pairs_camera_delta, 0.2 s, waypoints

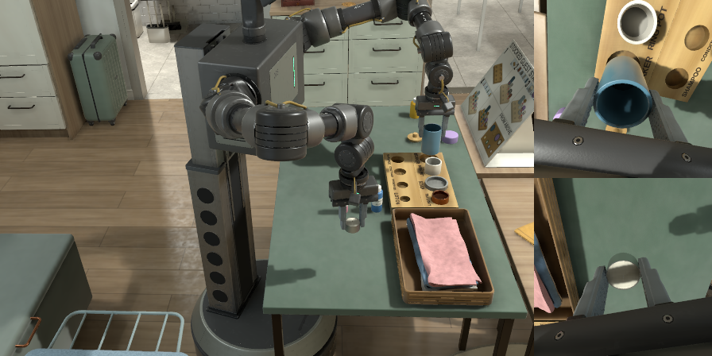R 213 111 1470, 6 83 56, -99 13 -8, 37. L 520 -143 1861, 6 82 56, -100 2 9, 58. Base. Camera 1081, -6 -83 -56

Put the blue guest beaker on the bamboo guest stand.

R: grip=-3 | L: position x=+1 y=+6 z=+4 grip=-5 | base forward=+0 left=+0 turn_left=+0.0
